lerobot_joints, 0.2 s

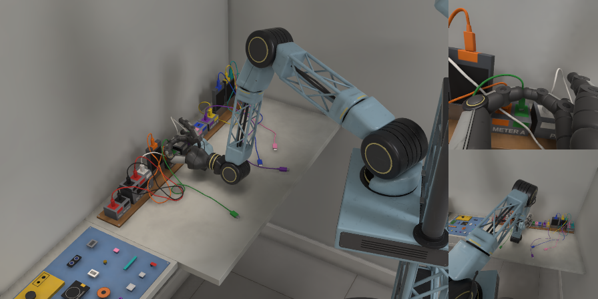R joints 35 72 15 109 -14 -89 68, 825 -266 907, 96 -27 4, -28 -95 14, 0, tips 0 -11 160, 30 95 176, 0 7 162, -30 94 177. Torso joints 591. Base. Camera 116 1435 2290, 22 -76 -61, -96 -27 -2
{"j1.pos": 34.5, "j2.pos": 72.2, "j3.pos": 14.8, "j4.pos": 108.7, "j5.pos": -14.2, "j6.pos": -89.1, "j7.pos": 68.1, "grip.pos": 0, "thumb_x.pos": 0.0, "thumb_y.pos": -11.1, "thumb_z.pos": 159.6, "index_x.pos": 30.3, "index_y.pos": 94.6, "index_z.pos": 176.2, "middle_x.pos": 0.0, "middle_y.pos": 7.5, "middle_z.pos": 162.0, "ring_x.pos": -30.3, "ring_y.pos": 94.1, "ring_z.pos": 176.5, "t1.pos": 590.6, "forward.pos": 0.0, "left.pos": 0.0, "turn_left.pos": 0.0}

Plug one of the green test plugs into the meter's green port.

{"j1.pos": 34.7, "j2.pos": 72.4, "j3.pos": 14.7, "j4.pos": 108.7, "j5.pos": -14.1, "j6.pos": -89.3, "j7.pos": 68.0, "grip.pos": 0, "thumb_x.pos": 0.0, "thumb_y.pos": 11.7, "thumb_z.pos": 141.6, "index_x.pos": 30.3, "index_y.pos": 93.9, "index_z.pos": 176.1, "middle_x.pos": 0.0, "middle_y.pos": -27.6, "middle_z.pos": 132.0, "ring_x.pos": -30.3, "ring_y.pos": 94.3, "ring_z.pos": 176.8, "t1.pos": 590.3, "forward.pos": 0.0, "left.pos": 0.0, "turn_left.pos": 0.0}
